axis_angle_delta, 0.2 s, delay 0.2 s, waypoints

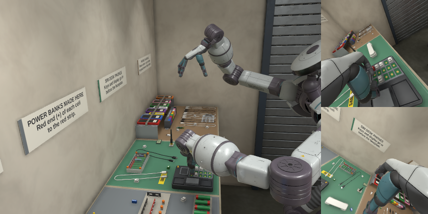R 722 -151 485, 0 0 -100, 100 0 0, 119, tips 21 -14 152, 30 130 154, 6 130 154. L 698 195 56, 0 0 -100, -9 100 0, 9, tips 24 -37 133, 26 -79 135, 9 -54 92. Base. Camera 599 1330 773, 20 -93 -31, -98 -20 -4

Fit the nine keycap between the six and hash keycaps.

right position: 0.0 0.1 -0.1; rotation: 0.56 -0.71 -0.43 0.3; thumb: 0.0 0.0 0.0; index: 0.0 0.0 0.0; middle: 0.0 0.0 0.0
left position: 10.8 2.2 1.0; rotation: 0.01 -0.01 1.00 29.2; gripper: 0.8; thumb: 0.0 -0.1 0.0; index: 0.0 0.0 0.0; middle: 0.0 0.0 0.0
base: 0.0 0.0 0.0
